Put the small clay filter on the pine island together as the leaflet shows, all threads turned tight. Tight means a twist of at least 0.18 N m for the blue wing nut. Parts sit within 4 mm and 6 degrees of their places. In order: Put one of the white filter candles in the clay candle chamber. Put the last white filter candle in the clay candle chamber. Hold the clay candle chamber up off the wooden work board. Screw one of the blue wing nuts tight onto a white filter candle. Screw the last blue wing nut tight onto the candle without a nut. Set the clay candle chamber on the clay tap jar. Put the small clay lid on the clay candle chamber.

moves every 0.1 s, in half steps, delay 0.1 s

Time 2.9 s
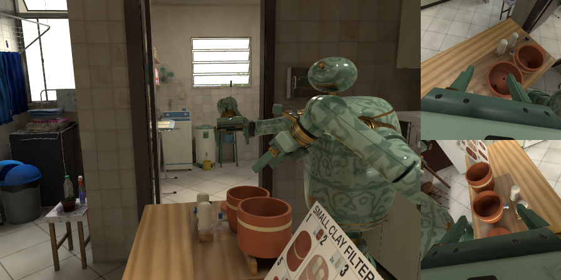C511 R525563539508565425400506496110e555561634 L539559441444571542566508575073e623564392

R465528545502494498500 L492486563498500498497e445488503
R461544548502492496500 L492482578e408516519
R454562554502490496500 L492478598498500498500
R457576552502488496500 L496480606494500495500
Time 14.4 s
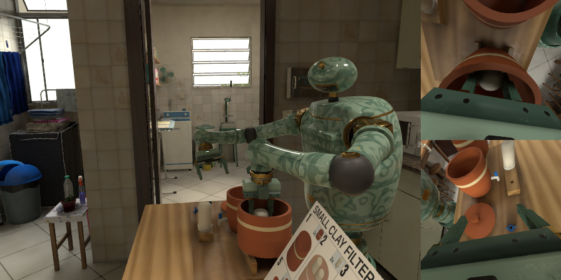C511 R507601558526566429404514478110e556570632 L543610466501600502600499503047e582554404

L502500500500500500513
hold
hold
hold
L500492500
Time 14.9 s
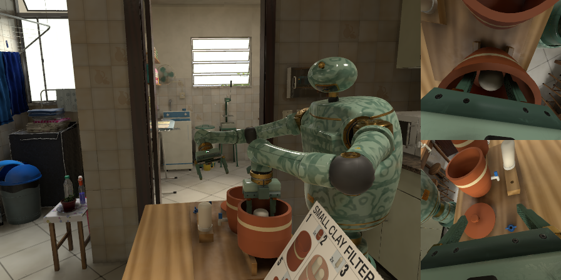C511 R507601558526566429404514478110e556570632 L543610466501600502600499503060e582554404

L500474500
L500458500
L500448498
L500442498
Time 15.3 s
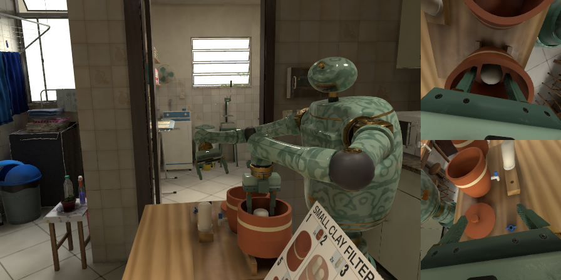C511 R507601558526566429404514478110e556570632 L543604466500600502600499503060e582551404

L500442500
L498444502498498498503
L491448505498496498500
L479458514500490500507
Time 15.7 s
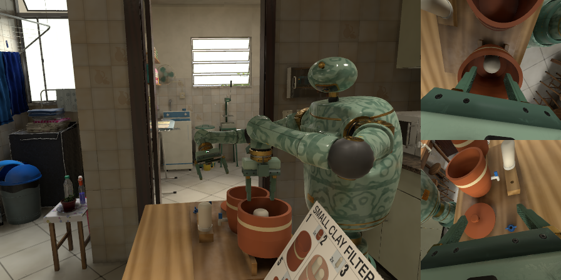C511 R507601558526566429404514478110e556570632 L542591466501600501600499503063e581545405

L457480528500480500500
L438498538498472500500
L429508543498468502500
L427512547500466502500
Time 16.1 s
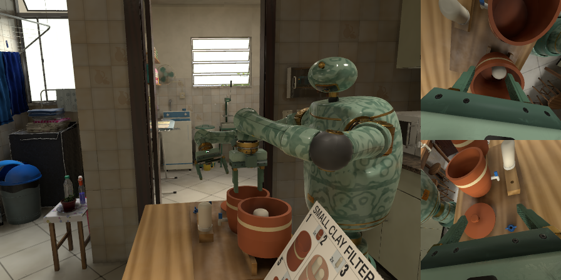C511 R507601558526566429404514478110e556570632 L532587473502600501598498520068e573542412

L429514547500466502500
L429516545500466502503
L427520545498466504500
L427528545498466504500
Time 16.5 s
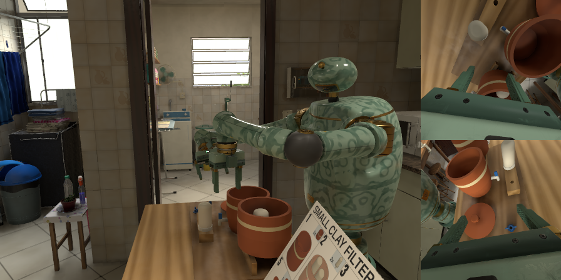C511 R507601558526566429404514478110e556570632 L516591483502600501590498545071e561544425

L431536543500468502500
L440536538500472502500
L455530530500478504500
L472522517500486504500
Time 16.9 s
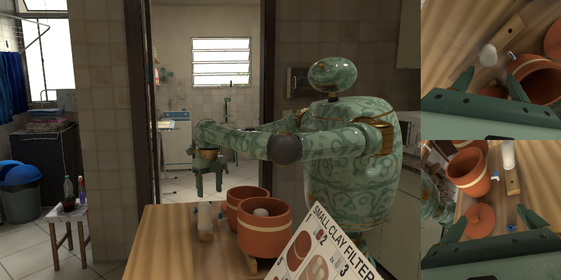C511 R507601558526566429404514478110e556570632 L502598492502600500577499564071e554547441

L487510507
L496502502500498502500
L500500500
hold
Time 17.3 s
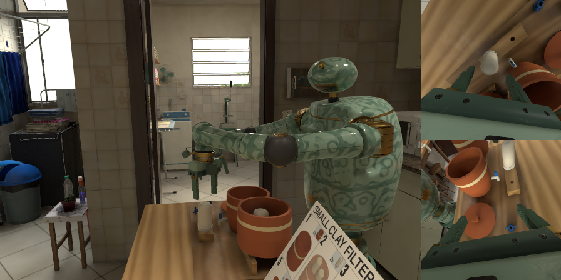C511 R507601558526566429404514478110e556569632 L499600494501600500574500567071e552549446

L502506498
L500520496
L498532496
L498536498
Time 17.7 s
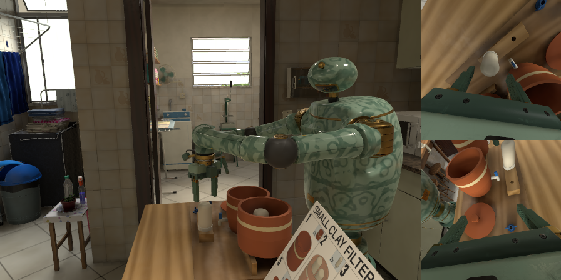C511 R507601558526566429404514478110e556570632 L499603493501600500574500567071e552550446

L500536498
L500534498
L500530500e504528502
L500528502e506526501
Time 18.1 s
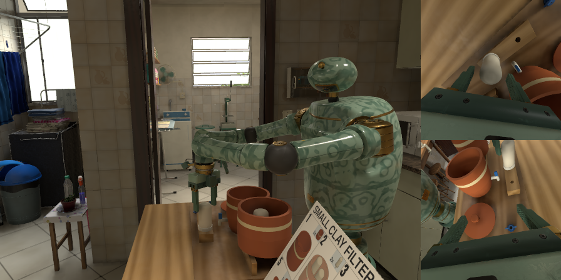C511 R507601558526566429404514478110e556570632 L498611493501600500574500567071e553554446

L502522500
L502510500
hold
hold
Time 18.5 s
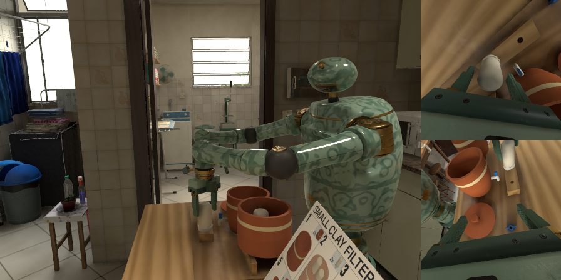C511 R507601558526566429404514478110e556570632 L498615493500600500574500567071e553558446

L500500500502500502460
L500500500502500502460
L502498498500500500460
L502498500500500500490
L502498500500500500490
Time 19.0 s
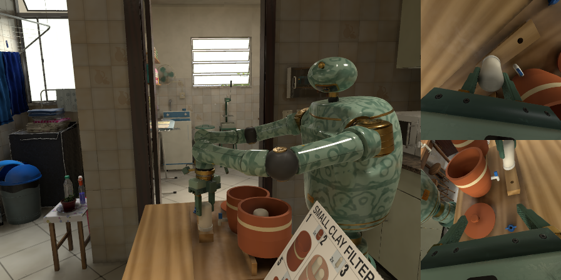C511 R507601558526566429404514478110e556570632 L498615493500600500574500567047e553559446

L502498500500500500490
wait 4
L500478500
L500458500
L502444498
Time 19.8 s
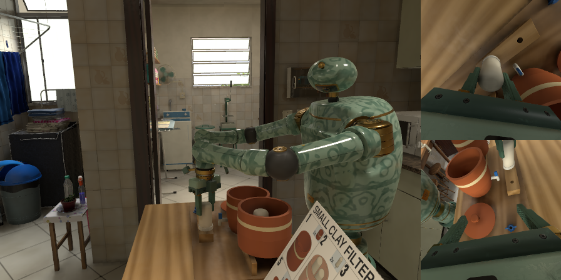C511 R507601558526566429404514478110e556570632 L498614493500600500574500567047e553558446

L507436495500502500500
L516426483500506500500
L527418473500508500500
L536416461500510498500
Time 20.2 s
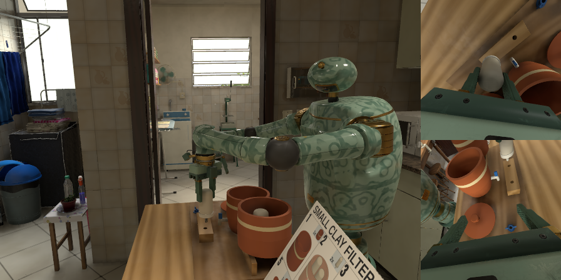C511 R507601558526566429404514478110e556570632 L500600491499600500575500566047e553549442

L543418456498512498500
L547422452498514498500
L551426451500516498500
L555430447500518498500e538466445
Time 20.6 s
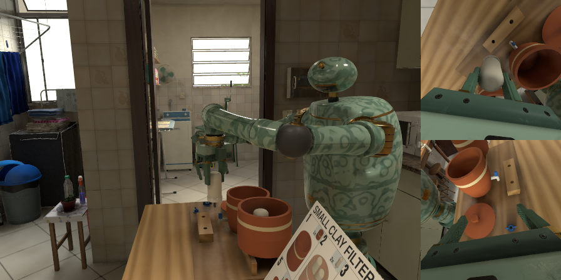C511 R507601558526566429404514478110e556570632 L508582482500600500581501559047e558538431

L558434443500520498500e544468444
L562442444500520498500
L566450442498522498500
L572466439498524498500
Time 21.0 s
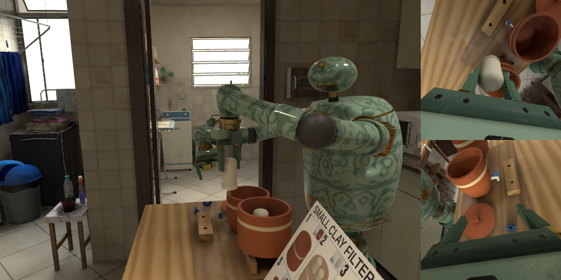C511 R507601558526566429404514478110e556569632 L521568470500600500589500546047e568531418

L577482435500522498500
L577500437500520498500
L570514445500520498500
L554518459500516498500
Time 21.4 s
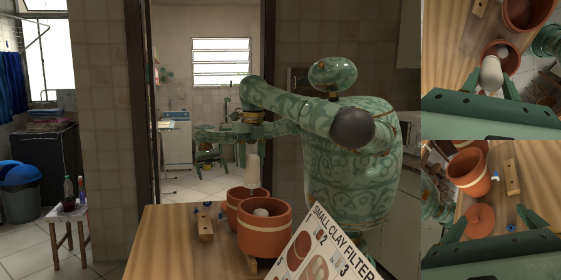C511 R507601558526566429404514478110e556569632 L537564457499600500595501530047e583529405

L539516472500510498500
L521510486
hold
L500500500
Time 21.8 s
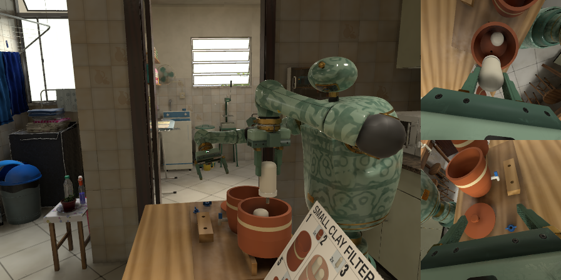C511 R507601558526566429404514478110e556569632 L545567450500600500597500522047e592532399

hold
hold
hold
L502516500
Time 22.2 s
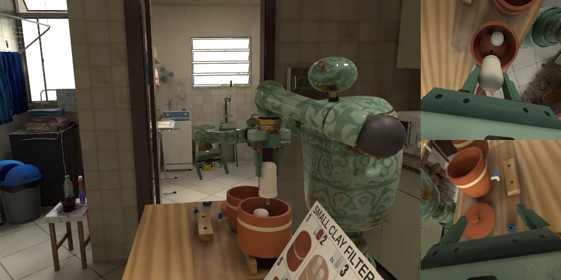C511 R507601558526566429404514478110e556569632 L545568450500600500597500522047e592532399

L502536498500502502500
L500554498
L502566500
L502572500
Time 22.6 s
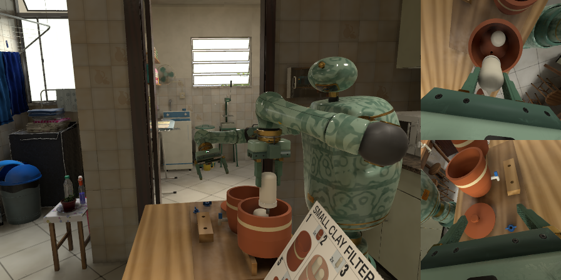C511 R507601558526566429404514478110e556569632 L545577450499600500598501522047e593536398

L502574500
L502572500502500500500
L502568500
L500556500
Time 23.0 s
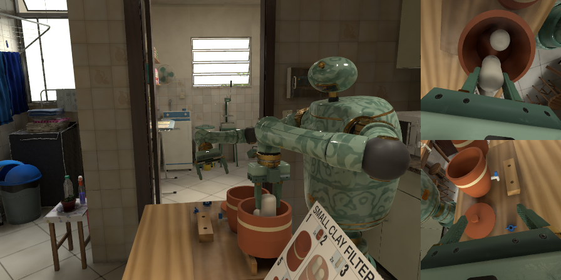C511 R507601558526566429404514478110e556569632 L545594450500600501598500522047e594543397

L502540502
L502518502
hold
hold
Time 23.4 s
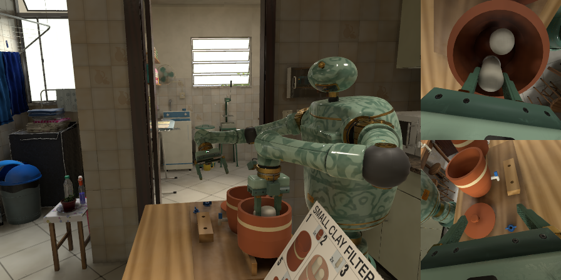C511 R507601558526566429404514478110e556569632 L545601450499600501598500522047e595547397

L500500500
L500504498
L500506498
L500508498
L500510500
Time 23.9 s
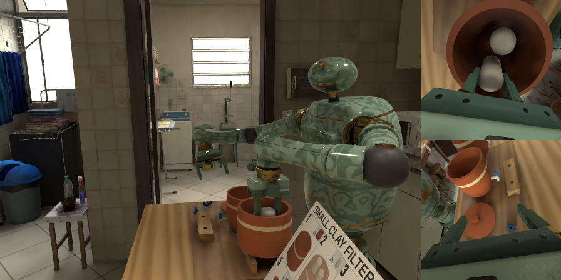C511 R507601558526566429404514478110e556569632 L545603450500600501598500522047e595547396

L500510500
L502508500
L502508500
L502510500
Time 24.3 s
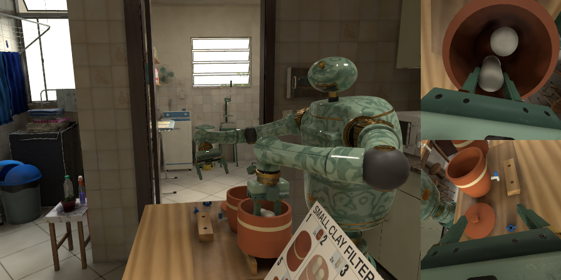C511 R507601558526566429404514478110e556569632 L545605449500600501598500522047e595548397

L500510500
L500508500
L502508500
L502510500
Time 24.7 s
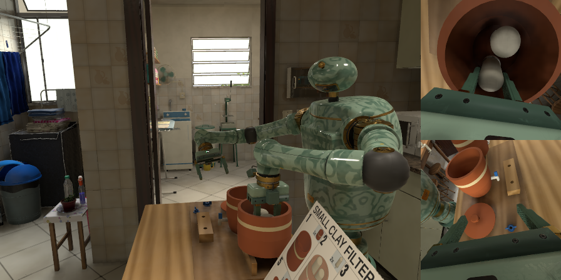C511 R507601558526566429404514478110e556569632 L545608449500600501598500522047e595549397

L502510500
L500508500
L500508500
L502508502
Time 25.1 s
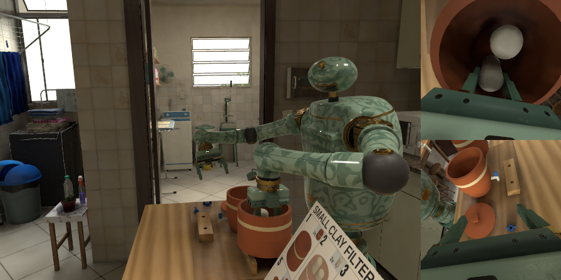C511 R507601558526566429404514478110e556569632 L545610449500600501598500522047e595550397

L502504502
hold
hold
L500498500500500500500
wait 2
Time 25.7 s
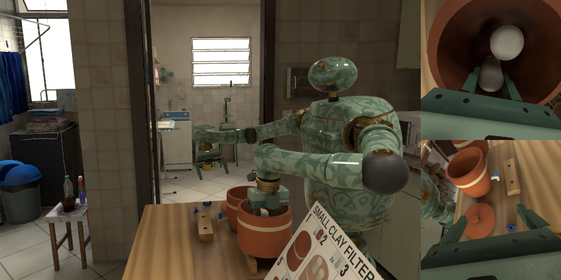C511 R507601558526566429404514478110e556569632 L545611449499600501597501522047e595551397

hold
L502500500500500500513
hold
hold
L502486500
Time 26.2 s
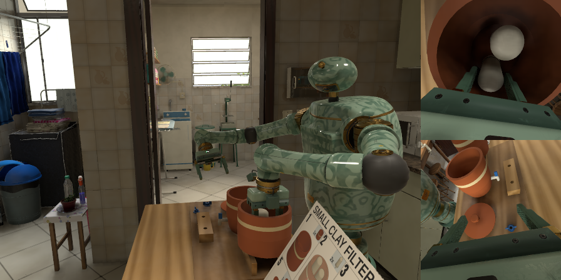C511 R507601558526566429404514478110e556569632 L545611450499600501597501522060e595551397

L502468500500500498500
L500454500
L500448500
L502442500
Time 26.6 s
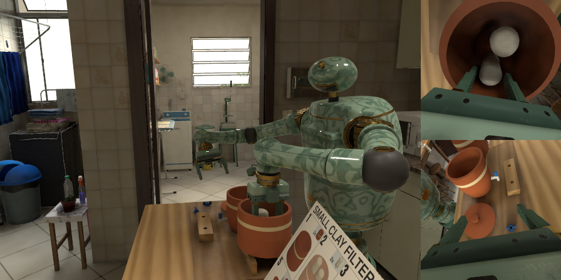C511 R507601558526566429404514478110e556569632 L545605449500600501597500522060e594548397

L502440500500500500497
L498442500
L496446502500500500486
L481462504500502500500
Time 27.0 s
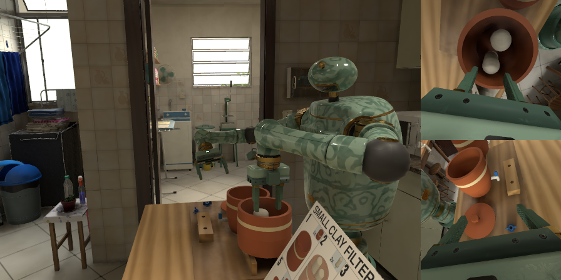C511 R507601558526566429404514478110e556569632 L545592449500600501598500522057e594543397

L465484511498504500500
L446500517498508498500
L429504523500512498500
L434506522500510500500
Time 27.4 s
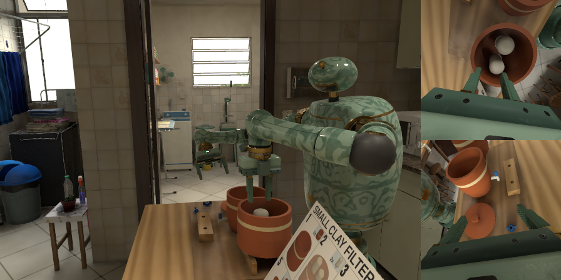C511 R507601558526566429404514478110e556569632 L537587452501600500598499519043e587541401

L450508519498506502497
L473506511500504502500
hold
L500500500
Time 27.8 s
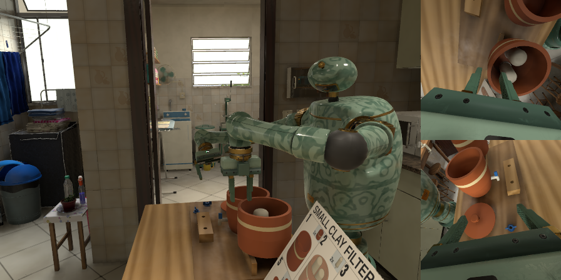C511 R507601558526566429404514478110e556569632 L526589456501600500599499513040e578541407

hold
hold
hold
L502518498498500500500
L502536498498500502500
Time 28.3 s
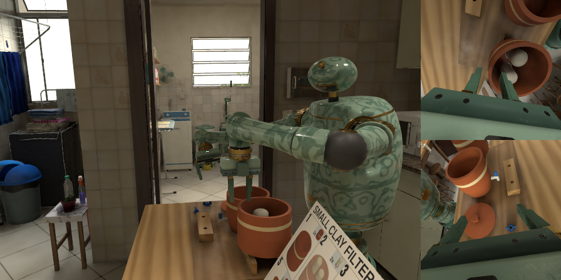C511 R507601558526566429404514478110e556569632 L526589456501600500599499513040e578541407

L502544500
L500542500
L500540498
L502536498
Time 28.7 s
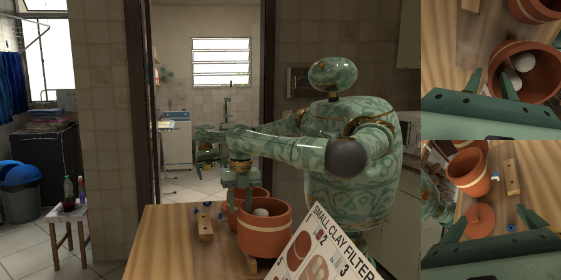C511 R507601558526566429404514478110e556569632 L526599456500600500599500513040e578545407

L502534500
L500534500
L500534500
L502534500
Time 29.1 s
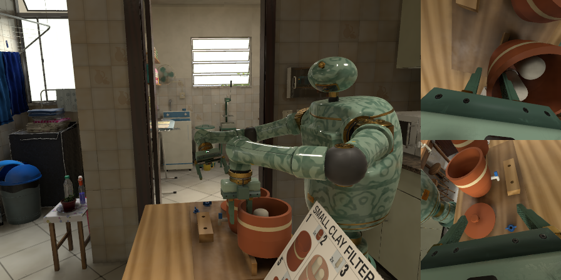C511 R507601558526566429404514478110e556569632 L526607456500600500599500513040e579549407

L502534500
L502528500
L502516500
hold
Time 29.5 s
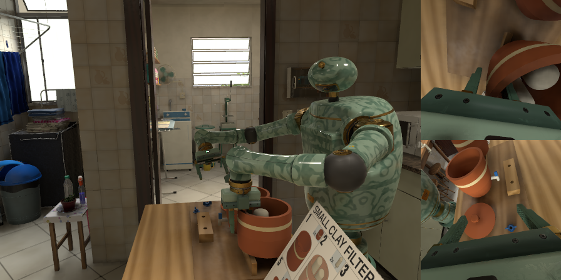C511 R507601558526566429404514478110e556569632 L526614456500600500599500513040e579553407

hold
L500498500500502500460
hold
hold
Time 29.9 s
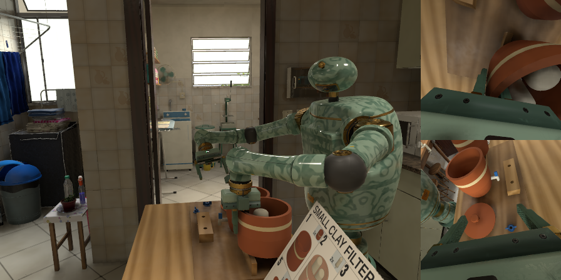C511 R507601558526566429404514478110e556569632 L525614455500600500599500512010e579553407

hold
hold
hold
L504482500
L504464500
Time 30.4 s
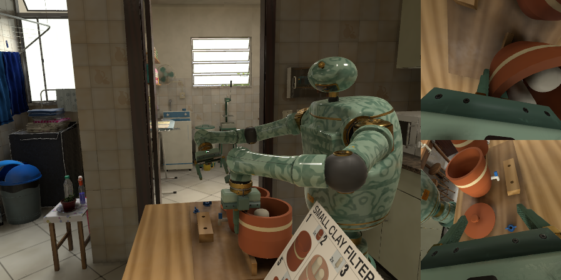C511 R507601558526566429404514478110e556569632 L525614455498600500599502513010e579553407

L504448502500500496500
L506432505
L502432502
L500436502501498494500
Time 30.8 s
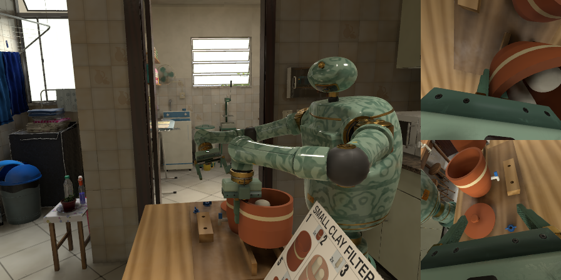C511 R507601558526566429404514478110e556569632 L526604455497600499599503512010e579549406

L490428503501496494500
L481410506501496494500
L477402514500494496500
L476402522500490496500
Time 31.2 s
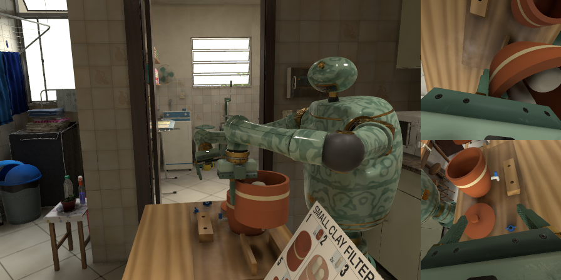C511 R507601558526566429404514478110e556569632 L522589456497600499599503514010e577541408

L487406535502486496500
L501410550502484496500
L510414561500484496500
L515418568500484496500
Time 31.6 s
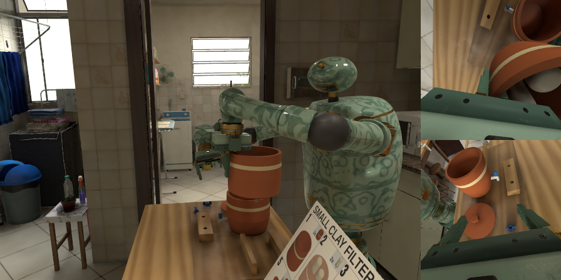C511 R507601558526566429404514478110e556569632 L519570465497600499597503525010e572531414

L519422570502482496500
R500500500502500502460 L523426571503482494500
R489506491515498510500 L525428571503482494500
R476514482530494517460 L525428573502482496500
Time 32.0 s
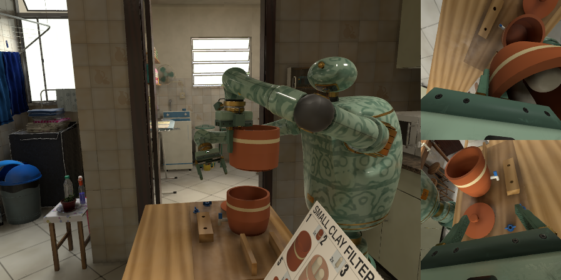C511 R506602558525568431403513478087e556569632 L523555480497600498592504539010e567522424

R468518475540492522472 L527432573504480496500
R464522474544490524480 L527434575504478496500
R460522474546490525500 L525434577504476496500e483470567
R460524474546490523500 L522434579504474496500e487472569
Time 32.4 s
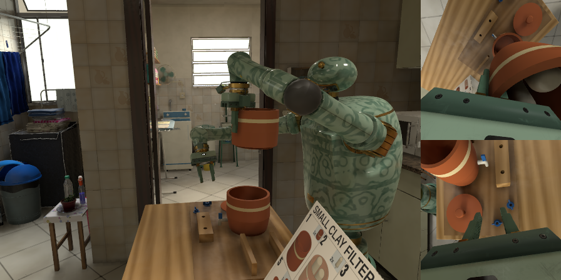C511 R499607552517588456404505474042e548563622 L528542496496600498584504554010e564512437

R462534474548488523500 L522440581504472496500e495466574
R462544476546488521500 L522442581504472496500e502462577
R470542481539490516500 L520444582504470498500e510460577
R479536486529494513500 L518444582504466498500e518460580
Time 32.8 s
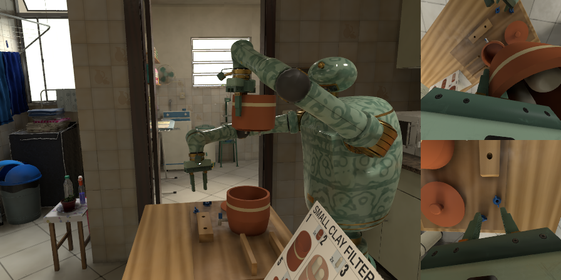C511 R490615547505599490406501466042e541557604 L532530514497600497570504572010e562505454

R491520493515496508500 L518450580506464499500e518468580
L517456576506466499500e523474577
R502498500500500502500 L512464563506472499500e524478567
L507472547506478501500e521484550
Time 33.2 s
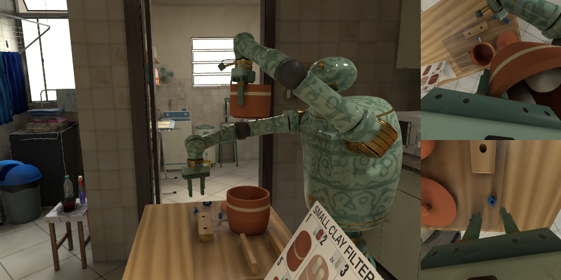C511 R487619545500600500407500464042e540557595 L535522531498600496548504588010e566497473

L504480522506488501500e510494523
L502486504
hold
L502490498509500495500
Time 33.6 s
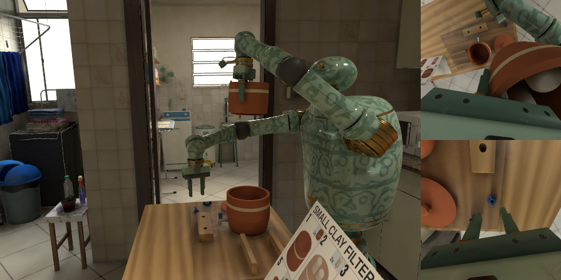C511 R487619546500600500407500464042e540556595 L536520536497600495541505591010e569495481

L502488500511500495500
hold
L504490500510500497500
hold
